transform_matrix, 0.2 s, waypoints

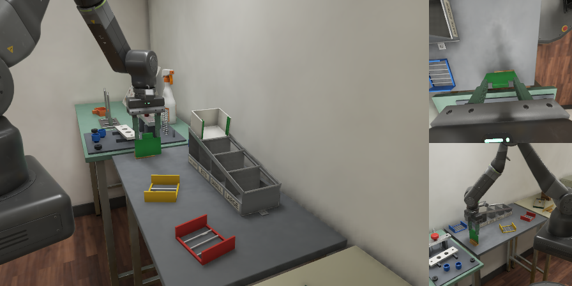R 506 201 79, 0 0 -100, -96 28 0, 56. Base. Camera 44 -622 381, 64 69 -34, 74 -67 1
matrix: -0.280 -0.960 -0.002 0.506 -0.960 0.280 0.002 0.201 -0.001 0.002 -1.000 0.079; gripper: 0.056
base: 0.000 0.000 0.000

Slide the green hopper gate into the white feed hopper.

gripper: 0.016
